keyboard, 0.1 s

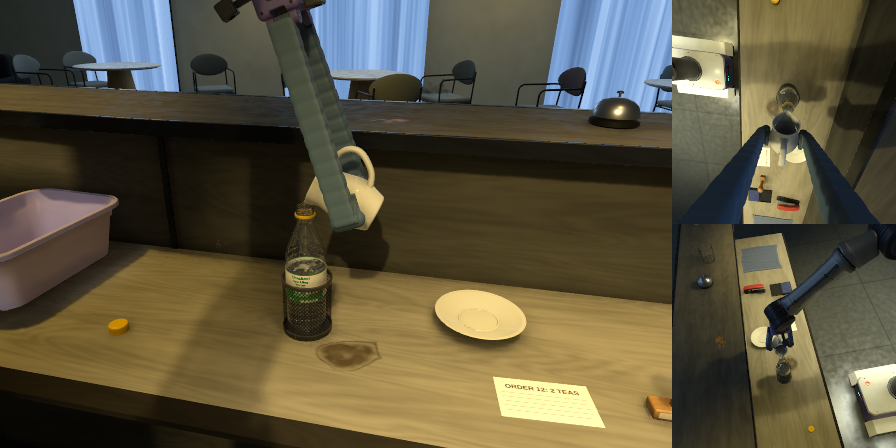R 25 238 654, 33 94 -7, 21 -1 98, 73. Camera 1219, 0 39 92, 100 -1 0

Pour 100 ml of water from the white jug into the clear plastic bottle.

> f1 j1 x9
